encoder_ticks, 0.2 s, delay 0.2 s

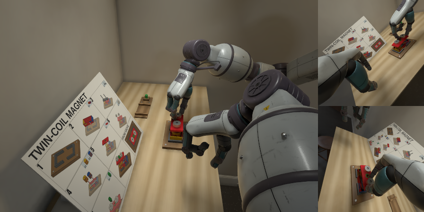R joints 41 40 -21 108 69 -81 -32, 635 -217 93, 2 0 -100, 44 90 1, 14, tips 21 34 153, 23 84 155, 9 54 91. L joints 81 47 -82 137 35 -87 77, 520 58 153, 1 0 -100, -98 18 -1, 29, tips 22 -24 154, 22 -92 155, 9 -54 92. Torso joints 526. Base. Camera 523 478 570, 22 -81 -54, -96 -27 0
2515,2509,1811,3278,2831,1128,1682,14,21,34,153,23,84,155,9,54,91,2973,2586,1121,3610,2446,1060,2922,29,22,-24,154,22,-92,155,9,-54,92,526,0,0,2048

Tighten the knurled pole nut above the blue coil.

2504,2509,1819,3288,2812,1143,1735,0,22,45,151,24,76,153,9,54,87,2973,2587,1121,3610,2446,1060,2922,29,22,-24,154,21,-91,155,9,-55,92,526,0,0,2048
